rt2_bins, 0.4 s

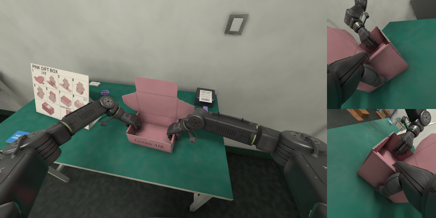R 482 -52 29, -1 -4 -100, 27 96 -4, 6, tips 12 29 104, 17 47 105, 3 47 105, -11 47 102, -24 60 92. L 540 157 29, 0 -16 -99, 17 97 -16, 8, tips 12 -29 104, 18 -47 104, 4 -52 104, -10 -51 102, -24 -54 92. Base. Camera 131 -1 604, 70 0 -71, 0 -100 0

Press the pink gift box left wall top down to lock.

0 128 128 128 128 128 128 255 128 128 128 128 128 128 128 128 128 128 128 128 128 128 128 128 128 127 128 128 128 255 128 129 128 128 127 128 128 128 128 128 129 128 128 128 128 128 128 128
